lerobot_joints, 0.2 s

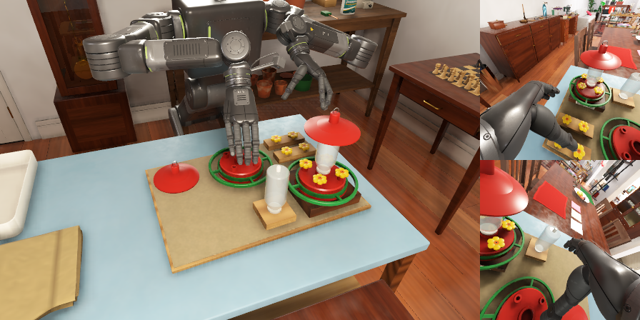R joints 103 37 -89 104 -121 89 -94, 558 -151 957, 2 2 -100, 94 -33 1, 96, tips 15 -28 114, 21 121 114, 4 122 115, -13 122 112, -28 116 93. L joints 78 38 -65 137 39 -107 127, 449 86 974, 34 -46 -82, -80 -59 0, 96, tips 15 12 123, 21 -106 124, 4 -106 125, -13 -107 122, -28 -104 102. Torso joints 224. Base. Camera 1129 -451 1405, -71 35 -61, 43 90 1
{"right_j1.pos": 102.8, "right_j2.pos": 37.0, "right_j3.pos": -89.3, "right_j4.pos": 103.9, "right_j5.pos": -121.4, "right_j6.pos": 89.1, "right_j7.pos": -94.2, "right_grip.pos": 100, "right_thumb_x.pos": 15.4, "right_thumb_y.pos": -28.0, "right_thumb_z.pos": 113.8, "right_index_x.pos": 21.3, "right_index_y.pos": 120.8, "right_index_z.pos": 114.0, "right_middle_x.pos": 3.9, "right_middle_y.pos": 121.8, "right_middle_z.pos": 115.1, "right_ring_x.pos": -12.7, "right_ring_y.pos": 121.8, "right_ring_z.pos": 111.9, "right_little_x.pos": -27.9, "right_little_y.pos": 116.0, "right_little_z.pos": 93.3, "left_j1.pos": 78.3, "left_j2.pos": 37.7, "left_j3.pos": -65.0, "left_j4.pos": 136.9, "left_j5.pos": 38.5, "left_j6.pos": -106.7, "left_j7.pos": 127.4, "left_grip.pos": 100, "left_thumb_x.pos": 15.1, "left_thumb_y.pos": 12.0, "left_thumb_z.pos": 123.1, "left_index_x.pos": 21.1, "left_index_y.pos": -105.7, "left_index_z.pos": 124.2, "left_middle_x.pos": 4.0, "left_middle_y.pos": -106.2, "left_middle_z.pos": 125.3, "left_ring_x.pos": -12.5, "left_ring_y.pos": -106.9, "left_ring_z.pos": 121.5, "left_little_x.pos": -28.1, "left_little_y.pos": -104.4, "left_little_z.pos": 102.2, "t1.pos": 224.3, "forward.pos": 0.0, "left.pos": 0.0, "turn_left.pos": 0.0}

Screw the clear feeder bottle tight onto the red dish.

{"right_j1.pos": 103.7, "right_j2.pos": 33.8, "right_j3.pos": -87.7, "right_j4.pos": 89.8, "right_j5.pos": -117.6, "right_j6.pos": 79.8, "right_j7.pos": -113.5, "right_grip.pos": 100, "right_thumb_x.pos": 14.8, "right_thumb_y.pos": -28.5, "right_thumb_z.pos": 113.4, "right_index_x.pos": 21.4, "right_index_y.pos": 121.7, "right_index_z.pos": 114.0, "right_middle_x.pos": 3.9, "right_middle_y.pos": 122.6, "right_middle_z.pos": 115.1, "right_ring_x.pos": -12.7, "right_ring_y.pos": 121.9, "right_ring_z.pos": 111.9, "right_little_x.pos": -28.5, "right_little_y.pos": 118.4, "right_little_z.pos": 90.8, "left_j1.pos": 78.3, "left_j2.pos": 37.8, "left_j3.pos": -65.0, "left_j4.pos": 136.9, "left_j5.pos": 38.6, "left_j6.pos": -106.6, "left_j7.pos": 127.4, "left_grip.pos": 100, "left_thumb_x.pos": 15.0, "left_thumb_y.pos": 12.0, "left_thumb_z.pos": 123.1, "left_index_x.pos": 21.1, "left_index_y.pos": -105.7, "left_index_z.pos": 124.2, "left_middle_x.pos": 4.0, "left_middle_y.pos": -106.2, "left_middle_z.pos": 125.3, "left_ring_x.pos": -12.5, "left_ring_y.pos": -106.9, "left_ring_z.pos": 121.5, "left_little_x.pos": -28.1, "left_little_y.pos": -104.4, "left_little_z.pos": 102.2, "t1.pos": 224.3, "forward.pos": 0.0, "left.pos": 0.0, "turn_left.pos": 0.0}
